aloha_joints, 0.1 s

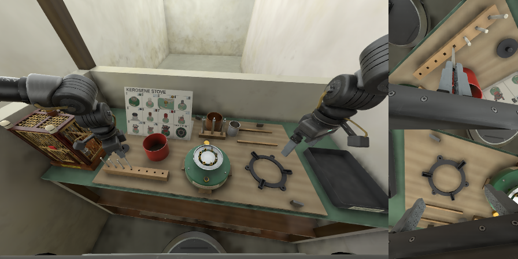R joints 137 53 -124 130 -77 23 141, 400 -360 293, 1 0 -100, -34 94 -1, 110. L joints 117 43 -123 123 -68 9 106, 444 306 190, 0 0 -100, 87 49 0, 6. Torso joints 752. Base. Head 0 45. Camera 131 0 651, 71 0 -71, 0 -100 0
[2.044, 0.757, -2.150, 2.155, -1.185, 0.152, 1.845, 0.05, 2.392, 0.932, -2.162, 2.275, -1.351, 0.408, 2.466, 1.00, 0.752, 0.000, 0.000, 0.000, -0.002, 0.789]

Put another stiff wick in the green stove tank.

[2.064, 0.649, -2.087, 2.132, -1.197, 0.226, 1.938, 0.00, 2.391, 0.933, -2.163, 2.271, -1.351, 0.407, 2.461, 1.00, 0.752, 0.000, 0.000, 0.000, -0.002, 0.789]
